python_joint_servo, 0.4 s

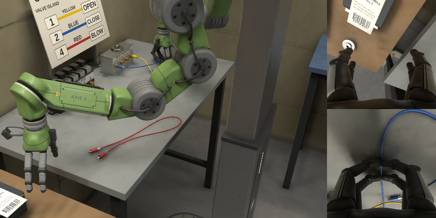R joints 43 24 27 36 147 105 -62, 464 -554 7, -1 0 -100, -97 24 1, 0, tips 19 -8 132, 18 5 132, -18 7 132, -18 -7 132. L joints 45 -21 64 67 55 -142 127, 351 463 106, 0 0 -100, 45 -89 0, 126, tips 18 74 147, 18 -74 147, -18 -74 147, -18 74 147. Torso joints 809. Base. Camera -302 1094 836, 35 -78 -52, -90 -43 3
right.servo_j([0.749, 0.414, 0.476, 0.623, 2.559, 1.839, -1.087])
right.gripper.move(0.000)
right.move_thumb(0.019, -0.008, 0.132)
right.move_index(0.018, 0.005, 0.132)
right.move_middle(-0.018, 0.007, 0.132)
right.move_ring(-0.018, -0.007, 0.132)
left.servo_j([0.782, -0.373, 1.115, 1.173, 0.961, -2.470, 2.217])
left.gripper.move(0.126)
left.move_thumb(0.018, 0.074, 0.147)
left.move_index(0.018, -0.074, 0.147)
left.move_middle(-0.018, -0.074, 0.147)
left.move_ring(-0.018, 0.074, 0.147)
torso.move(0.809)
base.move(0.000, 0.000, 0.000)

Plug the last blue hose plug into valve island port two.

right.servo_j([0.749, 0.436, 0.444, 0.611, 2.578, 1.798, -1.067])
right.move_thumb(0.019, 0.002, 0.125)
right.move_index(0.018, -0.009, 0.122)
right.move_middle(-0.018, -0.008, 0.122)
right.move_ring(-0.018, 0.007, 0.122)
left.servo_j([0.781, -0.372, 1.114, 1.172, 0.960, -2.469, 2.218])
